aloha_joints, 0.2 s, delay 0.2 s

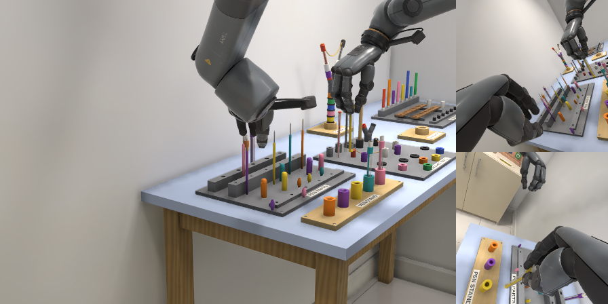R joints -2 69 -34 121 65 -36 -21, 425 -229 203, 2 3 -100, 56 83 3, 4, tips 17 36 123, 24 57 125, 6 56 125, -13 41 60. L joints 49 63 -85 93 -160 -19 -129, 487 87 207, 17 -48 -86, -50 71 -50, 14, tips 17 -32 124, 25 -62 124, 6 -62 125, -14 -63 121. Torso joints 889. Camera -12 1062 491, 48 -83 -28, -87 -50 -1
[0.849, 1.104, -1.489, 1.619, -2.786, -0.336, -2.251, 0.15, 0.017, -0.032, 0.124, 0.025, -0.062, 0.124, 0.006, -0.062, 0.125, -0.014, -0.063, 0.121, -0.031, 1.198, -0.600, 2.119, 1.142, -0.635, -0.372, 0.04, 0.017, 0.036, 0.123, 0.024, 0.057, 0.125, 0.006, 0.056, 0.125, -0.013, 0.041, 0.060, 0.889]

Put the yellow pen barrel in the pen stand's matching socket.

[0.849, 1.104, -1.489, 1.619, -2.786, -0.336, -2.251, 0.14, 0.017, -0.031, 0.123, 0.025, -0.062, 0.125, 0.006, -0.063, 0.125, -0.014, -0.062, 0.121, -0.022, 1.126, -0.706, 2.056, 1.136, -0.601, -0.519, 0.00, 0.017, 0.042, 0.122, 0.024, 0.055, 0.124, 0.006, 0.053, 0.123, -0.013, 0.041, 0.060, 0.889]
